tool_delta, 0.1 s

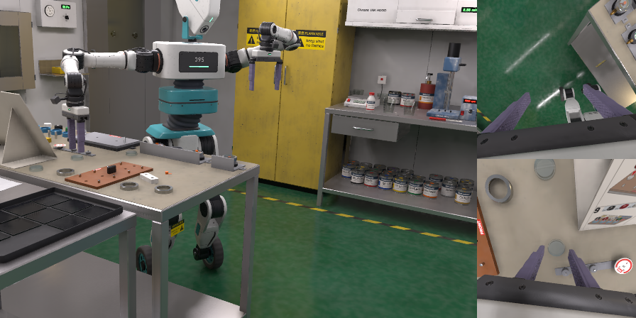R -609 465 1829, 0 100 0, -71 0 70, 58. L 130 239 2217, 0 100 0, -86 0 -51, 128. Base. Camera 512, 1 25 97, 100 -5 0

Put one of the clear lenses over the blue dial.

R500500509500500500500 L500500500 B500500500
